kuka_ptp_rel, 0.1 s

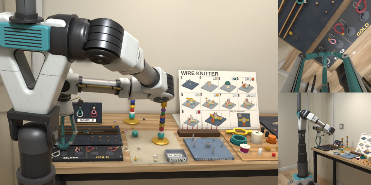R joints 54 30 -100 137 49 -95 -95, 275 0 38, 0 1 -100, -92 -39 0, 0, tips 0 -6 199, 5 3 199, -5 3 200. Torso joints 461. Base. Camera -911 -409 720, 94 9 -33, 12 -99 7

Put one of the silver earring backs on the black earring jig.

PTP_REL {A1 0.22, A2 -0.03, A3 -0.40, A4 -0.20, A5 -0.23, A6 0.27, A7 -1.19}
GRIP(0.6)
